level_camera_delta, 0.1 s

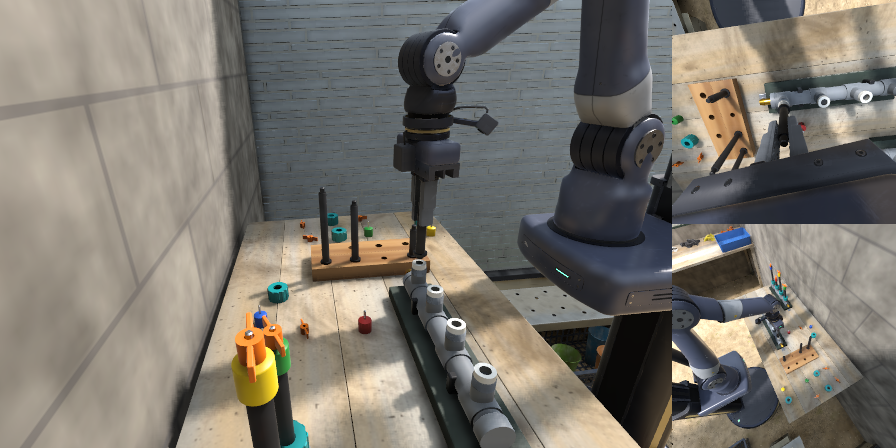R 127 223 546, 0 100 0, 26 0 -97, 14. Base. Camera 401, -1 39 92, 100 4 0

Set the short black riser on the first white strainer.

R500502500500500500494
